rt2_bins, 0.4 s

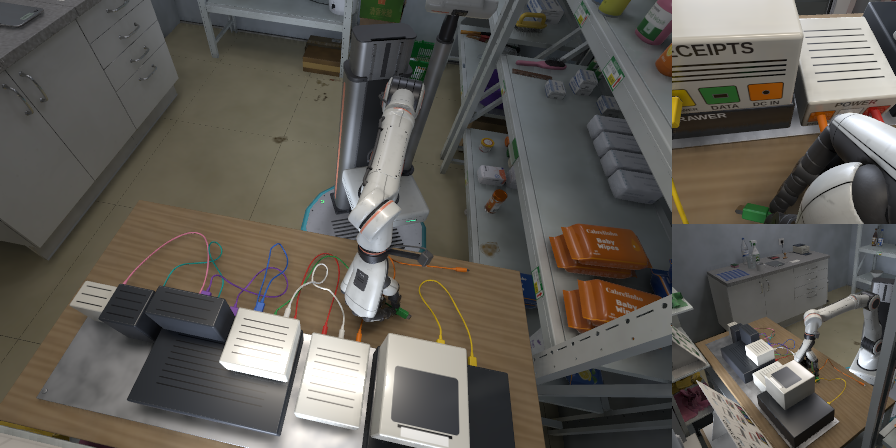R 614 -191 32, 4 55 -84, 55 -71 -44, 0, tips 21 54 176, 23 74 178, 9 62 95, -14 59 85, -30 57 77. Base. Camera 854 -434 810, -54 18 -82, 24 97 5

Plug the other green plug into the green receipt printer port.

0 127 128 126 128 128 128 255 128 128 128 128 128 128 128 129 127 128 128 127 128 128 127 128 128 128
